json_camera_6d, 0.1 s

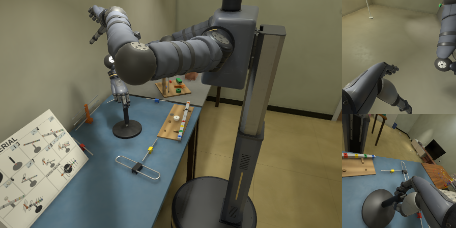R -232 -48 1223, 0 83 56, 44 50 -75, 16, tips 15 30 124, 23 61 126, 5 62 125, -10 43 56, -22 42 51. L -300 -330 952, -71 31 63, -2 88 -47, 96, tips 15 12 123, 21 -106 124, 4 -106 125, -13 -107 122, -28 -104 102. Camera 792, 0 -84 -55
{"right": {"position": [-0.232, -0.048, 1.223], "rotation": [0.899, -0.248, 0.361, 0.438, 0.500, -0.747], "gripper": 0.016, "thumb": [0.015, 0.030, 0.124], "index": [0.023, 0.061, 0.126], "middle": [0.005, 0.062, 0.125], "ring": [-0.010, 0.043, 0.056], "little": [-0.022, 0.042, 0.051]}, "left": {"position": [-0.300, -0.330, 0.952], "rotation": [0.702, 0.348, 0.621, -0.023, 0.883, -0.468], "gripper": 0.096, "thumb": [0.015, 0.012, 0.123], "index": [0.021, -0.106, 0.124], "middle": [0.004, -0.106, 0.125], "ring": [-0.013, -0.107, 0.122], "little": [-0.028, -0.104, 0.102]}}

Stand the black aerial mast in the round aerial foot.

{"right": {"position": [-0.234, -0.047, 1.224], "rotation": [0.900, -0.245, 0.362, 0.437, 0.505, -0.744], "gripper": 0.002, "thumb": [0.017, 0.049, 0.118], "index": [0.022, 0.050, 0.122], "middle": [0.005, 0.054, 0.122], "ring": [-0.010, 0.043, 0.056], "little": [-0.022, 0.042, 0.051]}, "left": {"position": [-0.300, -0.330, 0.952], "rotation": [0.702, 0.348, 0.621, -0.024, 0.883, -0.468], "gripper": 0.096, "thumb": [0.015, 0.012, 0.123], "index": [0.021, -0.106, 0.124], "middle": [0.004, -0.106, 0.125], "ring": [-0.013, -0.107, 0.122], "little": [-0.028, -0.104, 0.102]}}
